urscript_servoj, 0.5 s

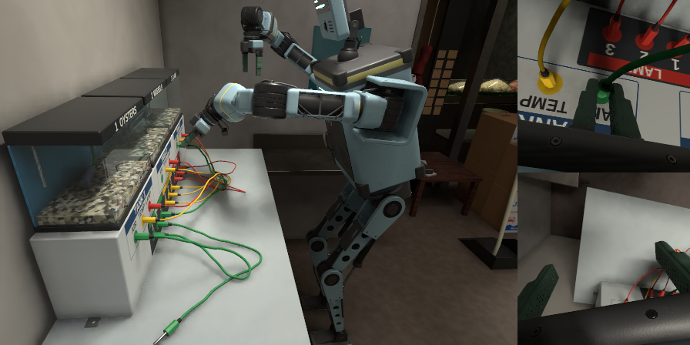R joints 145 51 -90 105 121 -110 36, 397 -257 378, -1 0 -100, -41 91 1, 110. L joints 116 7 -106 77 54 -66 84, 658 2 144, 70 2 -72, -2 100 1, 14. Torso joints 457. Base. Camera 477 1118 545, -8 -90 -42, -100 8 3
servoj([2.5385, 0.8856, -1.5764, 1.8349, 2.1039, -1.9113, 0.6204]) # right
rq_move(0) # right
servoj([2.0251, 0.1214, -1.8551, 1.3451, 0.9376, -1.1558, 1.4739]) # left
rq_move(221) # left
set_torso([0.457])
set_base([0.000, 0.000, 0.0000])

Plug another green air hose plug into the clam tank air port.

servoj([2.0247, 0.1343, -1.8538, 1.3719, 0.9027, -1.1623, 1.4974]) # left
rq_move(254) # left
set_base([0.001, 0.000, -0.0006])
